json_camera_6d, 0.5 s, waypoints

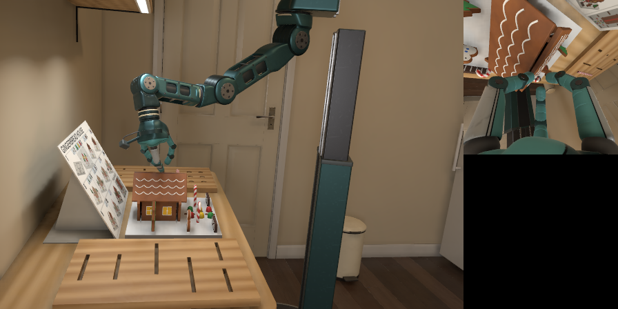R -218 27 1291, 12 79 61, -10 -60 80, 23, tips 0 -21 152, 17 10 152, -17 10 153. Base. Camera 513, 7 -97 -22
{"arm": {"position": [-0.218, 0.027, 1.291], "rotation": [-0.988, 0.154, -0.010, -0.102, -0.598, 0.795], "gripper": 0.023, "thumb": [0.000, -0.021, 0.152], "index": [0.017, 0.010, 0.152], "middle": [-0.017, 0.010, 0.153]}, "base": [0.000, 0.000, 0.000]}

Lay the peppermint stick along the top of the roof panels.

{"arm": {"position": [-0.217, 0.020, 1.287], "rotation": [-0.988, 0.155, -0.011, -0.102, -0.598, 0.795], "gripper": 0.022, "thumb": [0.000, -0.020, 0.152], "index": [0.016, 0.010, 0.152], "middle": [-0.016, 0.010, 0.153]}, "base": [0.000, 0.000, 0.000]}
